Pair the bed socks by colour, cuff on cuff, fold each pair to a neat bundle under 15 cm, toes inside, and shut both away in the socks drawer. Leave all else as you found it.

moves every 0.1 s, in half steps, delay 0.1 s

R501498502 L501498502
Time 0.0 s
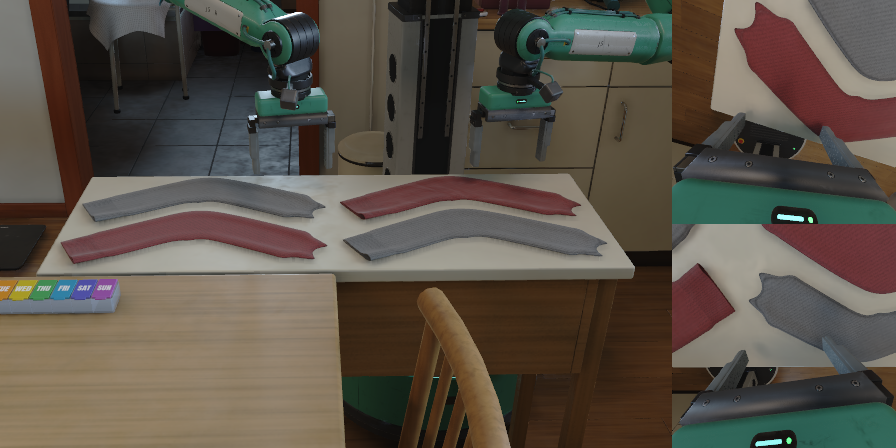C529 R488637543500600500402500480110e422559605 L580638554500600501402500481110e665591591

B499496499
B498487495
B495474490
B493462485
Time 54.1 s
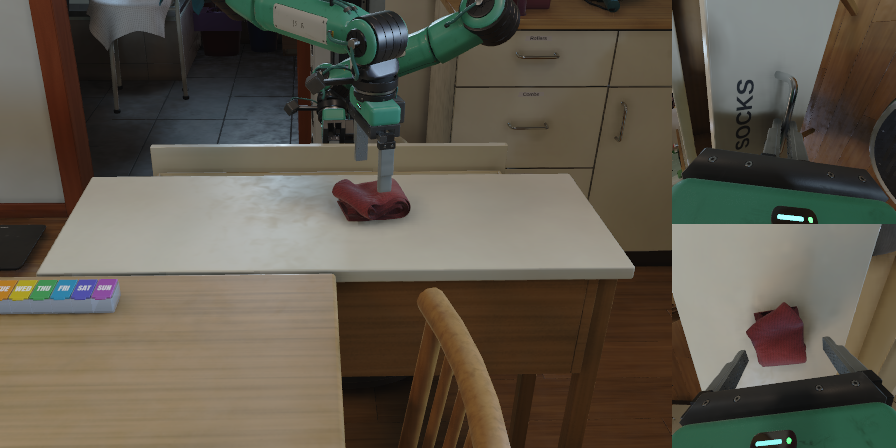C529 R520632528500600501474499597110e462573602 L507675618504569428498572569010e582593632

hold
hold
hold
R499516503
R498536501500502500500
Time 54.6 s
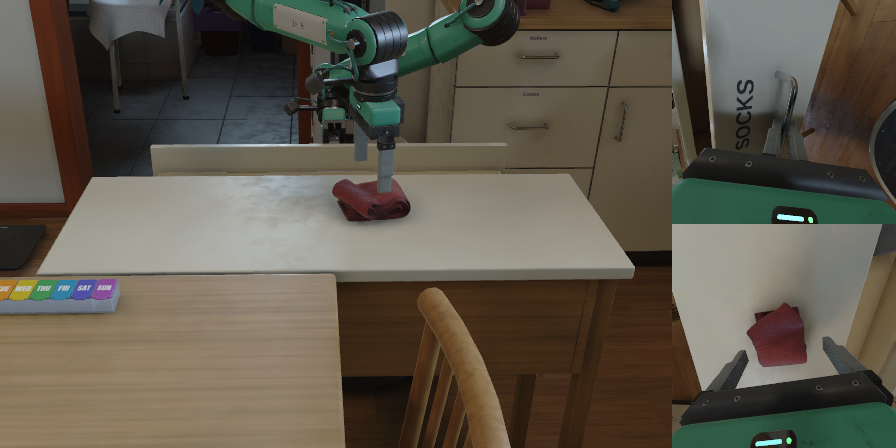C529 R520633528500600501474499597110e463573602 L507675618504569428498572569010e582593632

R497552499500504500500
R498558497498504501500
R499550498498504501500
R498534501499502498480
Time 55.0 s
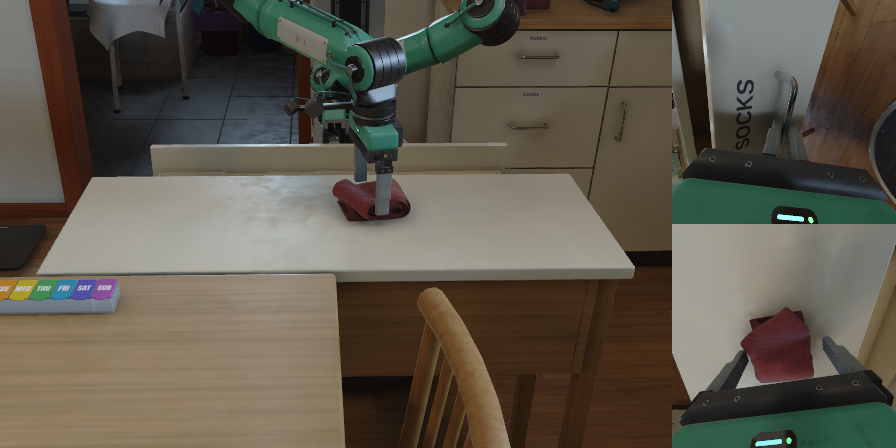C529 R520645527499600501476499597110e469574603 L507675618504569428498572569010e582593632

R499516503
R497510507500500500460
R497510507501500502471
R497510507502500499490
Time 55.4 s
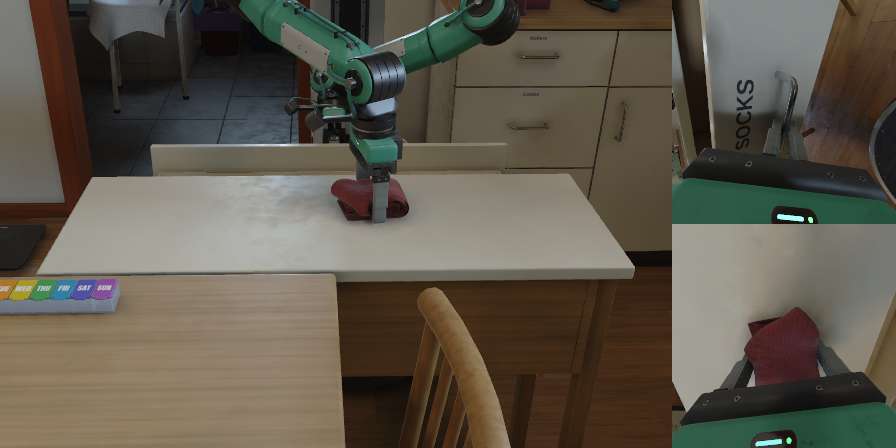C529 R520647527500600500477500597063e469574603 L507675618504569428498572569010e582593632

R498510508502500499490
R498510511501500502490
R498510511500500500490
R498510511502500499490
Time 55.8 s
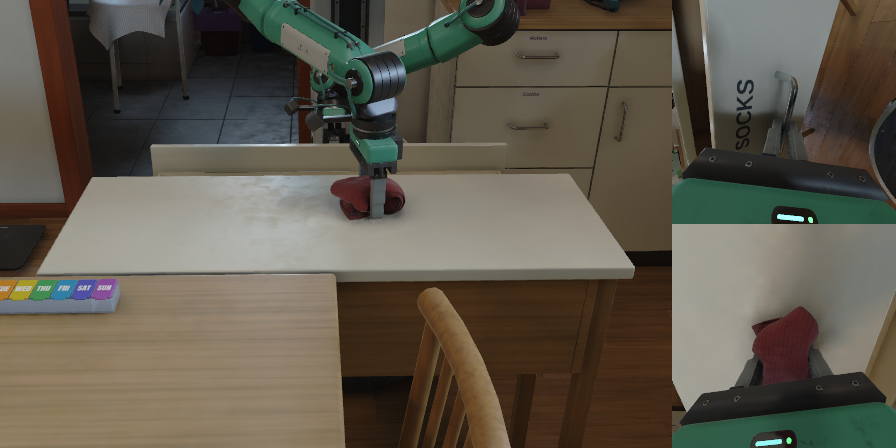C529 R520647527500600500477500597048e468575604 L507675618504569428498572569010e582593632

R498508508502500499490
R498500508500500500490
R499474513500500500490e485496495
R498446516502500499490e473490491
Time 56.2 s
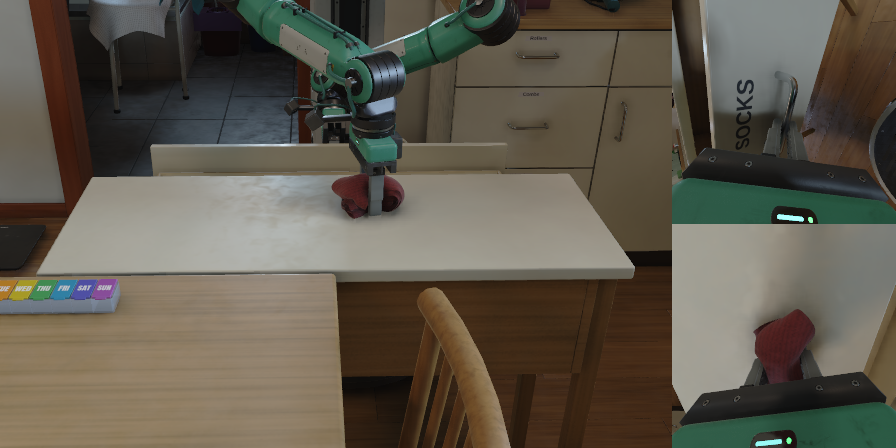C529 R520645528500600500477500597032e466576604 L507675618504569428498572569010e582593632

R497434514502500499490
R498446511500500500490
R500468507500500500490
R498488504500500500490
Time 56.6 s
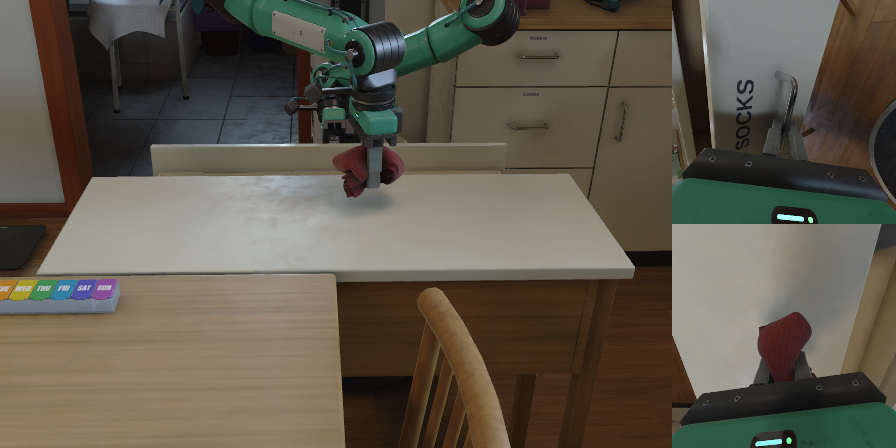C529 R519635530500600500477500597020e461575603 L507675618504569428498572569010e582593632

R499496503500500500490
R499498503
hold
hold
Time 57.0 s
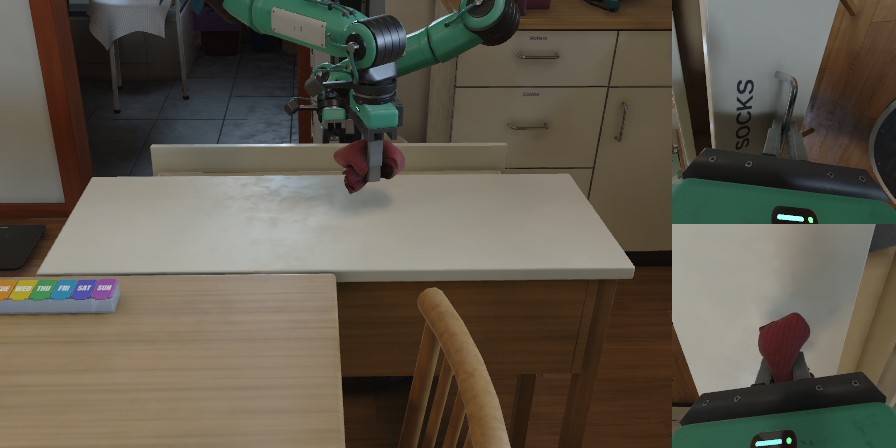C529 R520634530500600500477500597019e461575603 L507675618504569428498572569010e582593632

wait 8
R495498522
R492498543
R489500571
R487500594
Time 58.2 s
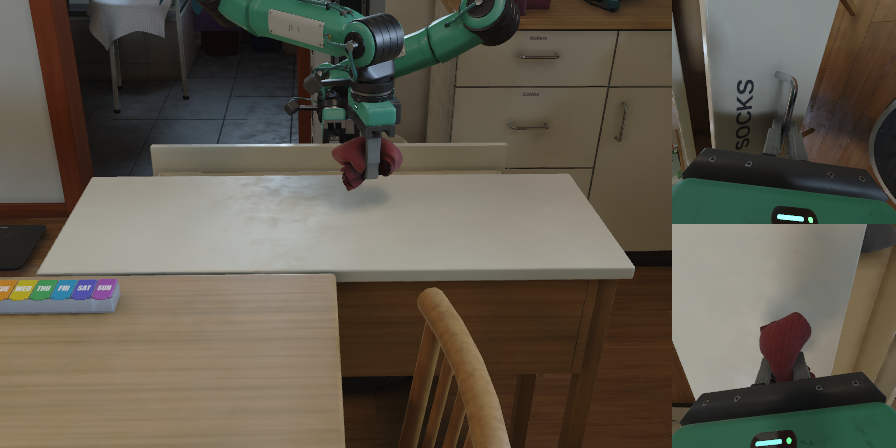C529 R518634539500600500477500597019e454580607 L507675618504569428498572569010e582593632

R483502606e438544540
R484502608e441538541
R484502608e448534545
R484504608e454532546
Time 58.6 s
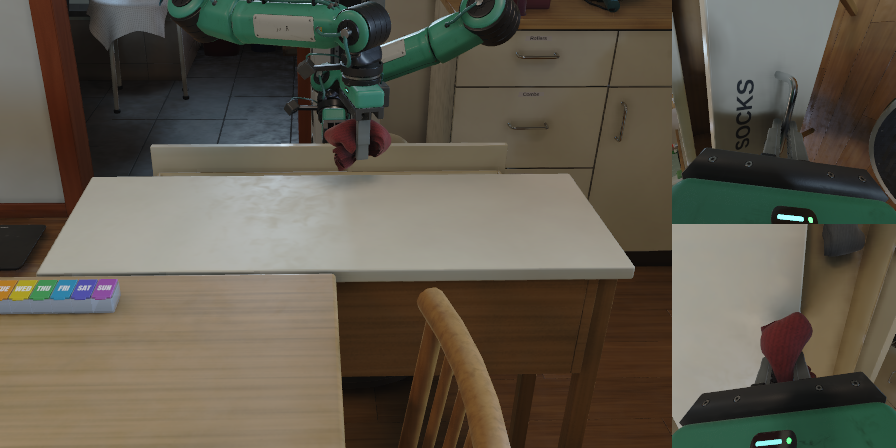C529 R515635559500600499477501597019e440589617 L507675618504569428498572569010e583593632

R487518599502502499500e461530547
R488536584e471530543
R491562560e483528540
R494588542e493528538
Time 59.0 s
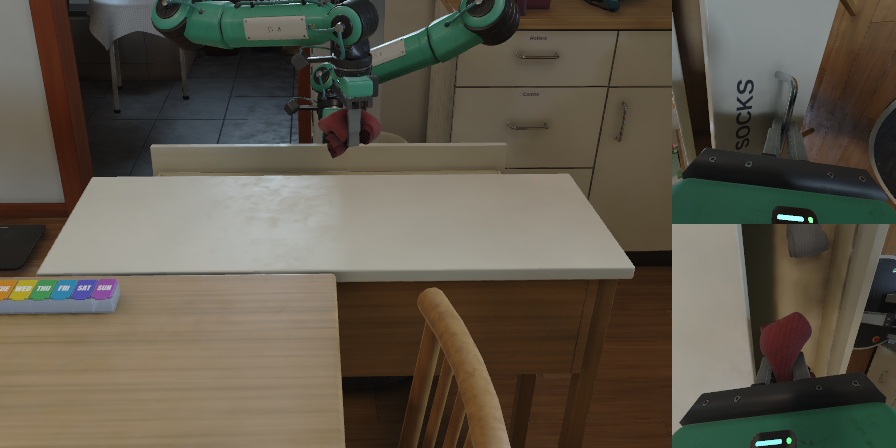C529 R512644580500600500478500597019e432596627 L507675618504569428498572569010e583593632

R496600527e502524532
R498602516
R499602510
R499602506
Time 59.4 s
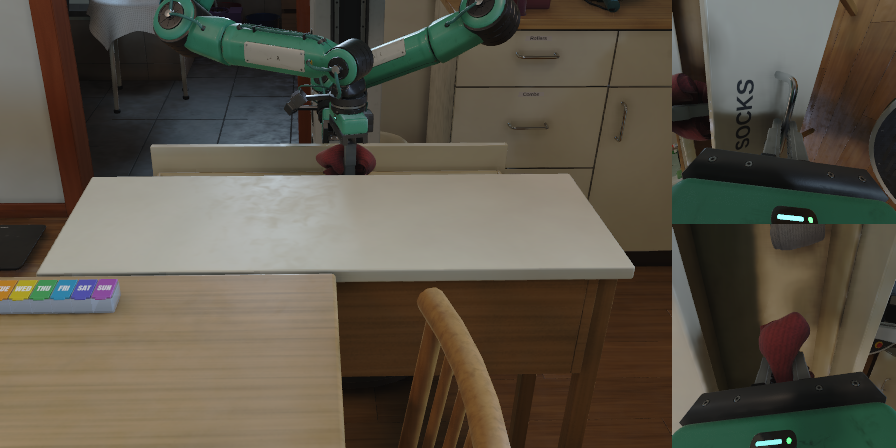C529 R512667584500600501478499597019e434601634 L507675618504569428498572569010e583593632

R501598502e529514512
R499588503e530512507
R501566502e525510505
R499542503500500500513
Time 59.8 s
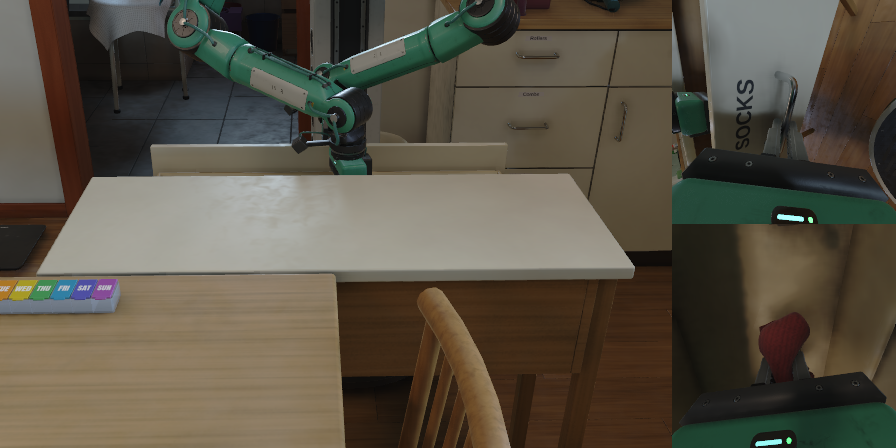C529 R512685584500600501478499597019e440604636 L507675618504569428498572569010e582593632

R501518502
R499502503500500500540
R498494501
R498494501497500499540
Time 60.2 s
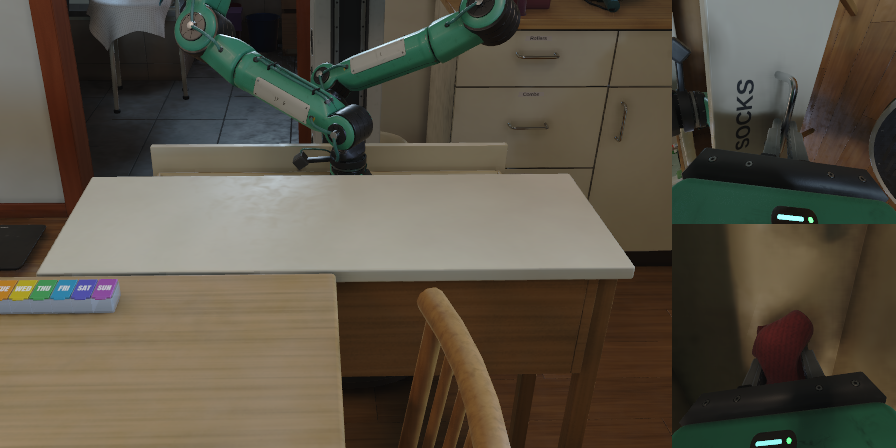C529 R512689584500600501478499597063e441605637 L507675618504569428498572569010e582593632

R498494501497500499531
R499496503500500500500
hold
hold
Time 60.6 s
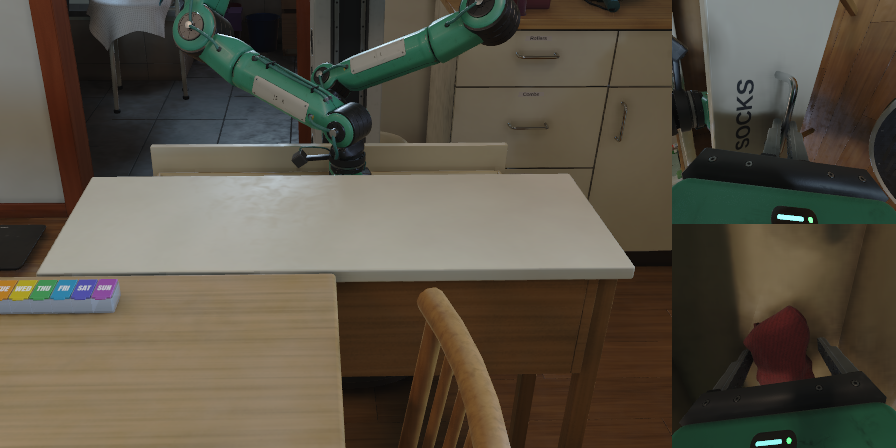C529 R512688584500600500478500597096e441605637 L507675618504569428498572569010e583593632

hold
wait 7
R498478501
R498456501
R500430500
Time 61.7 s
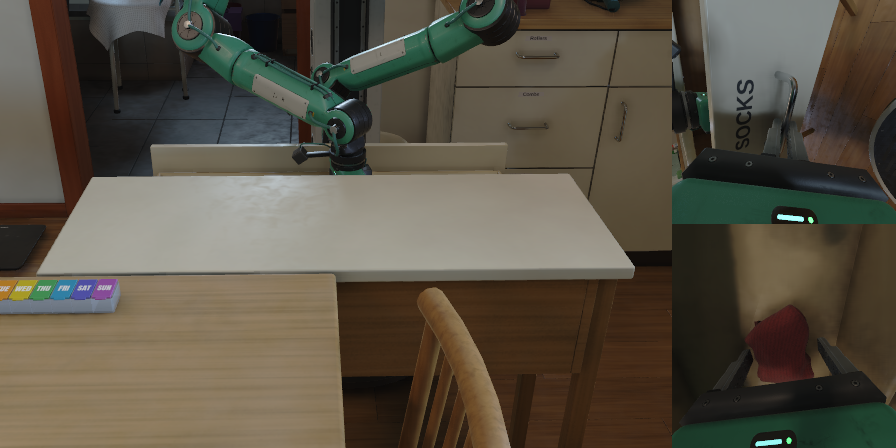C529 R512682584500600500478500597096e439604637 L507675618504569428498572569010e582593632

R500408500e475482483
R497396499e471478478
R493396500e474480479
R478400500e468478483
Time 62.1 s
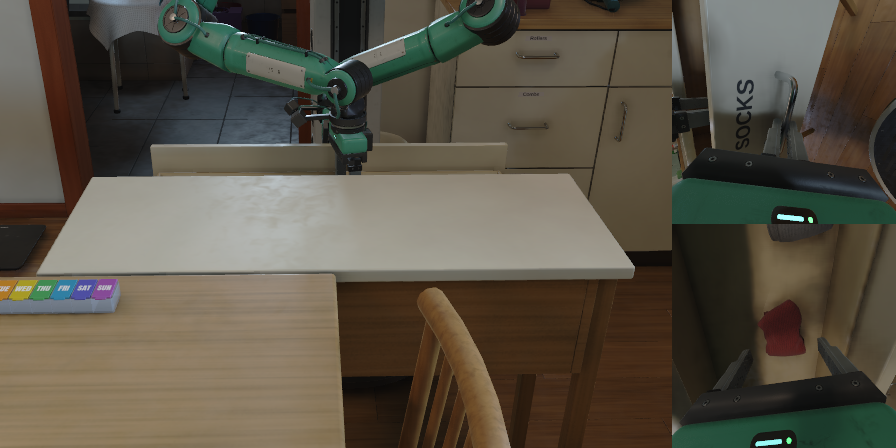C529 R511662584500600500477500597096e432600633 L507675618504569428498572569010e583593632

R464402499e460476486 L491504513
R452408500e453474490 L493504500
R442416499e448472493 L493504481
R427430497 L495504444
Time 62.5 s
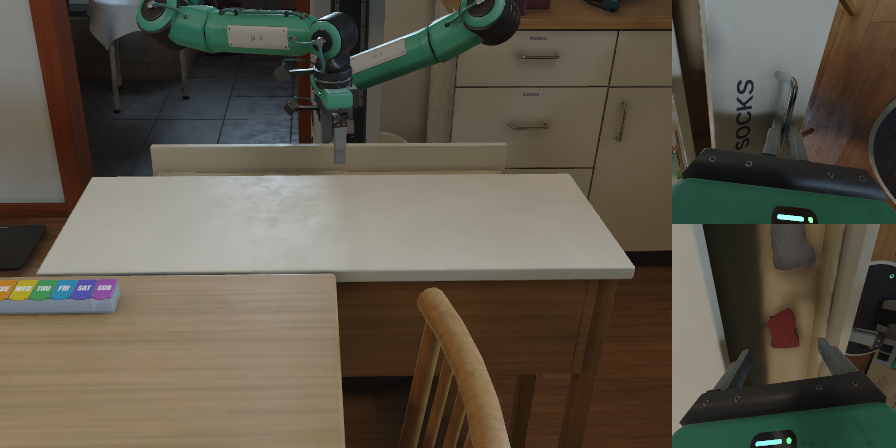C529 R501642584500600500478500597096e422594631 L507675618503571429498571571010e583592632

R416448495 L497502407e503474472
R407462493 L499500388e499468469
R401468495 L499500388e497470473
R400468496 L502498389e495474477
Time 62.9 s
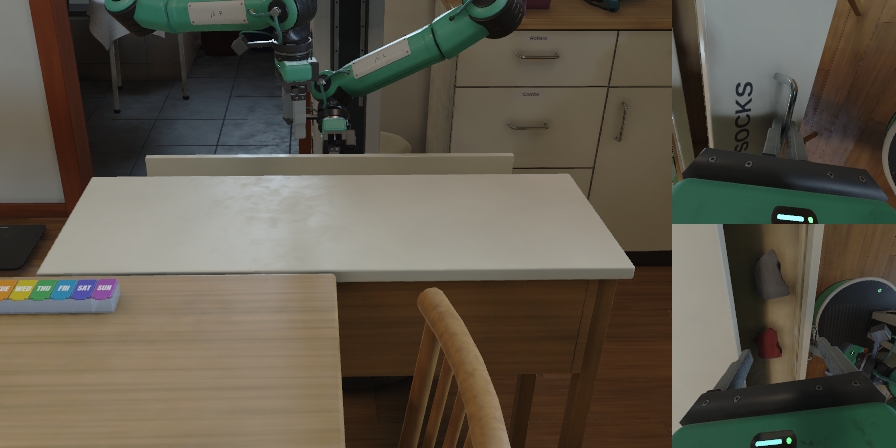C529 R481632582500600500478500597096e405587635 L507676599503571430498570571010e583587626

R405468497 L503496391e493476478
R428476499 L504496392e490478480
R454486499 L505496397e486480483
R478492500 L506494413e485484488
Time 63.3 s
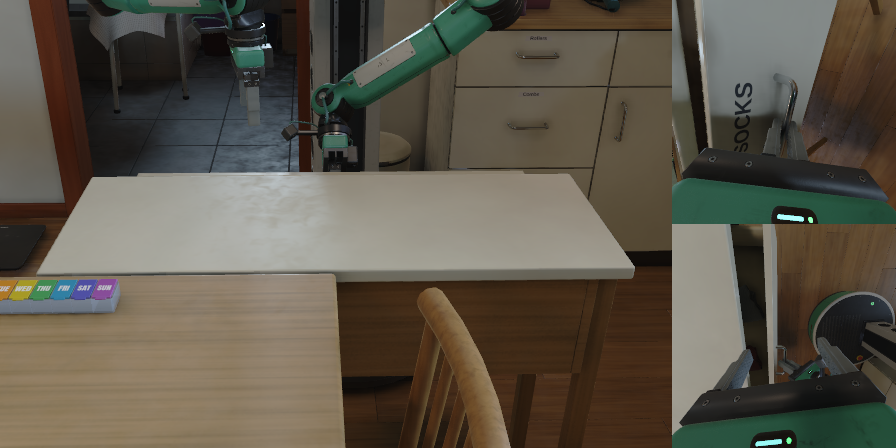C529 R464626582500600500478500597096e393580640 L507676576503571430498570571010e581582622

L507494429e487488491
L506494446
L505494456
L505494463
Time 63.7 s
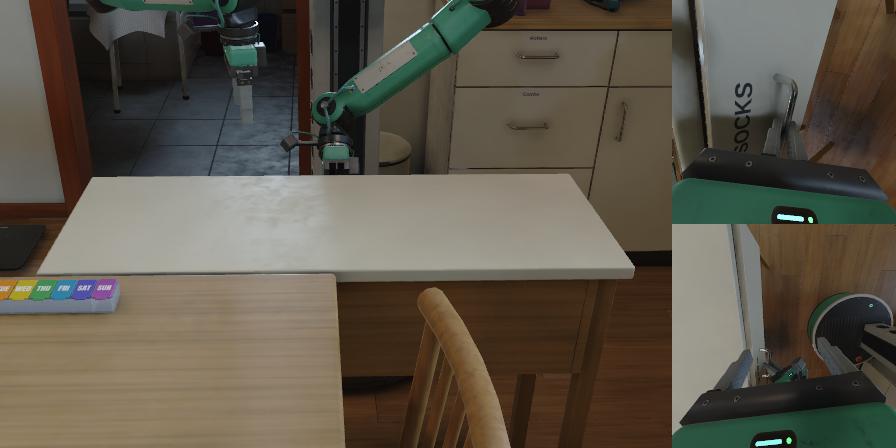C529 R464626582500600500478500597096e392579640 L507676567502571430498570571010e579581621

L505494471
hold
L505494482
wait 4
R503500498
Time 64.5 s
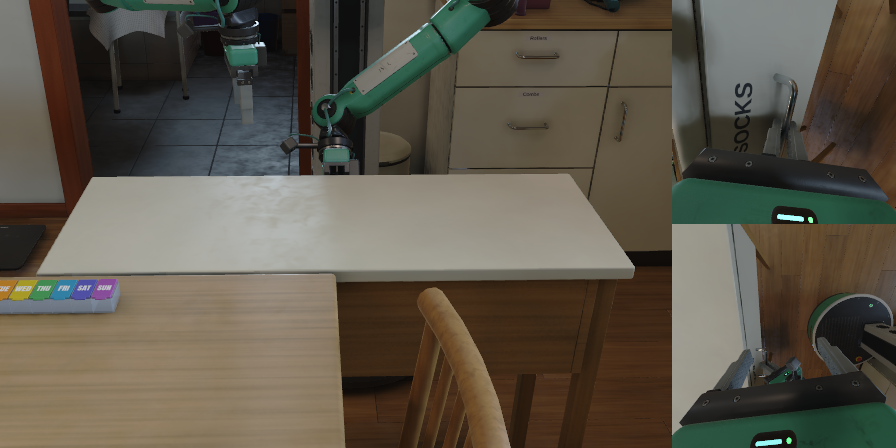C529 R464626582500600500478500597096e392579640 L507676566502571430498570571010e579581621

hold
hold
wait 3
L506494487496500500522
L505494492
